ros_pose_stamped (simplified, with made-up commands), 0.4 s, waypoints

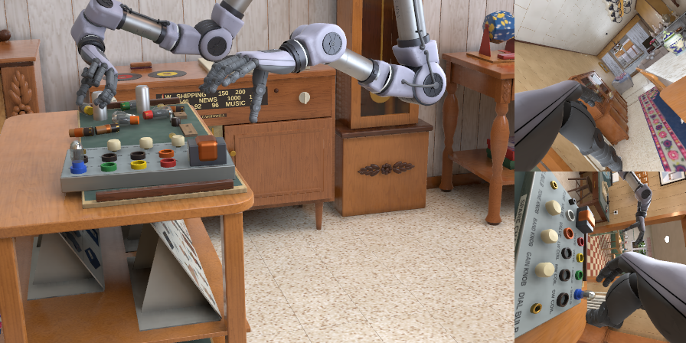R 590 -194 181, 58 34 -75, -44 89 6, 53, tips 15 13 124, 24 81 125, 5 81 125, -11 40 66, -27 37 60. L 455 282 250, 59 4 -80, -80 5 -59, 96, tips 15 12 123, 26 -105 124, 5 -106 125, -16 -106 122, -40 -102 103. Base. Camera 1085 1566 573, -45 -84 -31, -88 48 -2
right_pose: {position: {x: 0.5899, y: -0.1944, z: 0.1806}, orientation: {x: -0.201, y: 0.912, z: 0.110, w: 0.340}}
right_gripper: {position: 0.0531}
right_thumb: {thumb_x: 0.0147, thumb_y: 0.0129, thumb_z: 0.1243}
right_index: {index_x: 0.0236, index_y: 0.0810, index_z: 0.1251}
right_middle: {middle_x: 0.0050, middle_y: 0.0810, middle_z: 0.1254}
right_ring: {ring_x: -0.0113, ring_y: 0.0402, ring_z: 0.0660}
right_little: {little_x: -0.0270, little_y: 0.0374, little_z: 0.0595}
left_pose: {position: {x: 0.4549, y: 0.2817, z: 0.2504}, orientation: {x: -0.658, y: 0.684, z: -0.203, w: 0.239}}
left_gripper: {position: 0.0960}
left_thumb: {thumb_x: 0.0150, thumb_y: 0.0120, thumb_z: 0.1231}
left_index: {index_x: 0.0259, index_y: -0.1054, index_z: 0.1244}
left_middle: {middle_x: 0.0050, middle_y: -0.1062, middle_z: 0.1253}
left_ring: {ring_x: -0.0161, ring_y: -0.1063, ring_z: 0.1217}
left_little: {little_x: -0.0397, little_y: -0.1020, little_z: 0.1032}
base: {forward: 0.0000, left: 0.0000, turn_left: 0.000}

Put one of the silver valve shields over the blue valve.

right_pose: {position: {x: 0.5042, y: -0.3338, z: 0.1750}, orientation: {x: -0.059, y: 0.968, z: 0.106, w: 0.221}}
right_gripper: {position: 0.0537}
right_thumb: {thumb_x: 0.0146, thumb_y: 0.0124, thumb_z: 0.1244}
right_index: {index_x: 0.0239, index_y: 0.0811, index_z: 0.1251}
right_middle: {middle_x: 0.0050, middle_y: 0.0815, middle_z: 0.1254}
right_ring: {ring_x: -0.0116, ring_y: 0.0404, ring_z: 0.0652}
right_little: {little_x: -0.0272, little_y: 0.0373, little_z: 0.0595}
left_pose: {position: {x: 0.4547, y: 0.2815, z: 0.2502}, orientation: {x: -0.659, y: 0.684, z: -0.203, w: 0.239}}
base: {forward: 0.0000, left: 0.0001, turn_left: 0.000}
